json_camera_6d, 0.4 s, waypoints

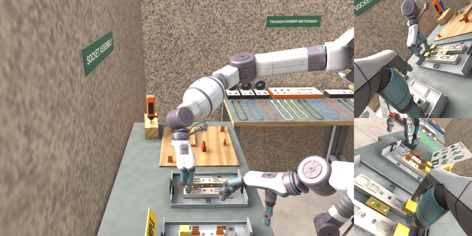R 40 251 1106, 2 91 40, 3 40 -91, 19, tips 21 31 153, 23 85 155, 9 54 82. L 212 273 900, -30 84 45, 80 47 -36, 119, tips 21 14 152, 30 -130 154, 6 -130 154. Base. Camera 1592, -1 -91 -41
{"right": {"position": [0.040, 0.251, 1.106], "rotation": [0.999, -0.028, 0.019, 0.029, 0.403, -0.915], "gripper": 0.019, "thumb": [0.021, 0.031, 0.153], "index": [0.023, 0.085, 0.155], "middle": [0.009, 0.054, 0.082]}, "left": {"position": [0.212, 0.273, 0.900], "rotation": [0.514, -0.256, 0.818, 0.805, 0.474, -0.358], "gripper": 0.119, "thumb": [0.021, 0.014, 0.152], "index": [0.030, -0.130, 0.154], "middle": [0.006, -0.130, 0.154]}, "base": [0.000, 0.000, 0.000]}

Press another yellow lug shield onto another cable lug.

{"right": {"position": [0.040, 0.248, 1.105], "rotation": [0.999, -0.028, 0.019, 0.029, 0.403, -0.915], "gripper": 0.018, "thumb": [0.021, 0.031, 0.153], "index": [0.022, 0.085, 0.154], "middle": [0.009, 0.053, 0.091]}, "left": {"position": [0.212, 0.273, 0.899], "rotation": [0.514, -0.256, 0.819, 0.805, 0.474, -0.358], "gripper": 0.119, "thumb": [0.021, 0.014, 0.152], "index": [0.030, -0.130, 0.154], "middle": [0.006, -0.130, 0.154]}, "base": [0.000, 0.000, 0.000]}
